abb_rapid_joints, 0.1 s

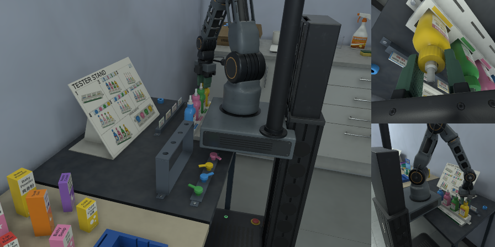R joints 55 15 135 0 31 75, 245 -259 145, 0 0 -100, -77 64 0, 32. Torso joints 545. Base. Camera 29 1121 609, 19 -88 -44, -97 -22 2
MoveAbsJ [54.6,14.6,134.5,0.3,30.6,75.1], vmax, fine, tool0;
g_MoveTo 32.5;
Set_torso [545.3];
Set_base [0.0,0.0,0.0];

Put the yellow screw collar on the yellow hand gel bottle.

MoveAbsJ [54.6,15.7,133.4,0.4,30.9,102.4], vmax, fine, tool0;
g_MoveTo 22.9;
